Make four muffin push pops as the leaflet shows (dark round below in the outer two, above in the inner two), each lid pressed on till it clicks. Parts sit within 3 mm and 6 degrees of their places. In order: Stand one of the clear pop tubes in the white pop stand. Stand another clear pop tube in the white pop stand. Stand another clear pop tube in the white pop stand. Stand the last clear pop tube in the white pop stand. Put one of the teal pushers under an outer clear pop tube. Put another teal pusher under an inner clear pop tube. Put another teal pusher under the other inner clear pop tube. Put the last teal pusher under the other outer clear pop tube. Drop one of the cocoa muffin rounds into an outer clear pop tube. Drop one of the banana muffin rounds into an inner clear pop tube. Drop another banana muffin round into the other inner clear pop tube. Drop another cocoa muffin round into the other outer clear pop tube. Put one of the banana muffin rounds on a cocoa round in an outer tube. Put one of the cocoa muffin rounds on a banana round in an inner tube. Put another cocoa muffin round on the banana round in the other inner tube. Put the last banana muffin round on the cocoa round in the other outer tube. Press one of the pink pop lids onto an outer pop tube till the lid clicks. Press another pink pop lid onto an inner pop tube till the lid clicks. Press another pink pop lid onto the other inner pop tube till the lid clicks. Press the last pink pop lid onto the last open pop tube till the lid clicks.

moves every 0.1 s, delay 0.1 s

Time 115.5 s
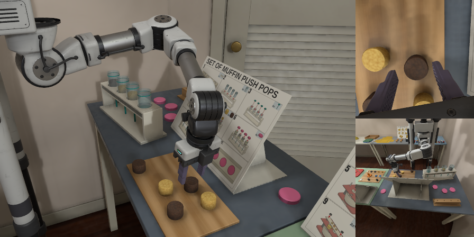C527 R511628413488598517581500558053e491546485

R501518502e501513501
R501516501500500500497
R500509500
R500503500500500500497
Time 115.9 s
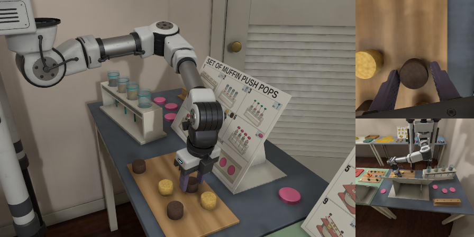C527 R512635413487598517581500558047e491551485

R500500500
R500500500500500500497
hold
R500500500500500500497
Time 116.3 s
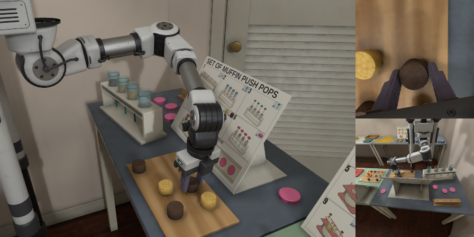C527 R512636413487598517581500558041e491551485

hold
R500500500500500500497
hold
hold
R500500500500500500497
